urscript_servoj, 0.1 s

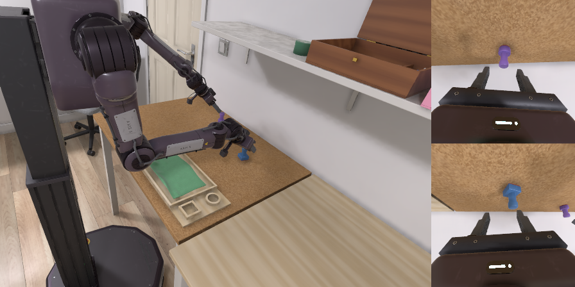R joints 6 -8 -4 85 -9 -46 -10, 623 -85 98, 68 25 -69, -36 93 -1, 60. L joints 76 45 -115 72 -14 -14 108, 681 293 99, 66 -8 -75, 12 99 0, 60. Torso joints 828. Base. Camera -13 -805 709, 46 70 -54, 87 -48 11
servoj([0.1065, -0.1393, -0.0662, 1.4757, -0.1572, -0.8097, -0.1831]) # right
rq_move(116) # right
servoj([1.3226, 0.7817, -2.0085, 1.2480, -0.2461, -0.2493, 1.8771]) # left
rq_move(115) # left
set_torso([0.828])
set_base([0.000, 0.000, 0.0000])

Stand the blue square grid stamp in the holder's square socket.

servoj([0.1099, -0.1416, -0.0817, 1.4589, -0.1386, -0.7970, -0.1865]) # right
servoj([1.3111, 0.7650, -2.0060, 1.2209, -0.2408, -0.2410, 1.8768]) # left
set_base([0.000, 0.000, -0.0002])
